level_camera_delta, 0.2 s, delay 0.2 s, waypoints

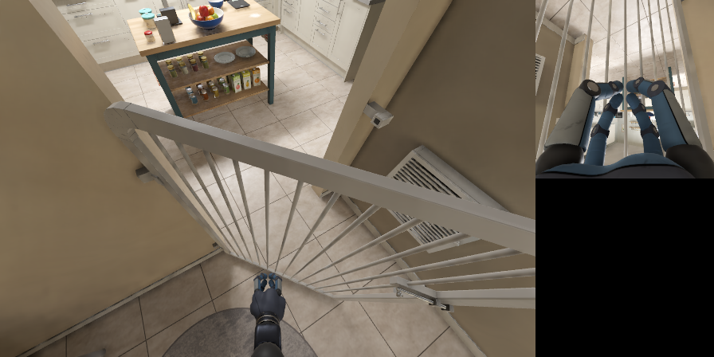R 1 722 48, 0 75 66, -70 -46 54, 12, tips 0 -14 146, 14 0 147, 0 14 146, -14 0 147. Base. Head 0 58. Camera 994, 0 85 53, 100 0 0

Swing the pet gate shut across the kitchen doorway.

R458468588500500500501t500500500i500500501m500500500r500500500 B500500500 E500500
